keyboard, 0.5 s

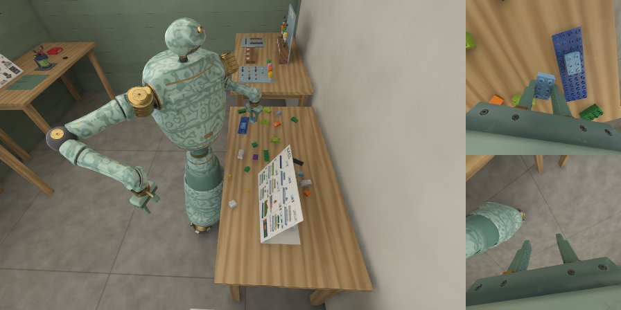R -391 863 480, 0 100 -1, -35 -1 -94, 50. L 120 1007 1250, 2 100 -1, -77 2 63, 31. Base. Camera 1087, -2 74 67, 100 3 0

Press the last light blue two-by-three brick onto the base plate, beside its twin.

L> a61 f16 w47 q26 x31
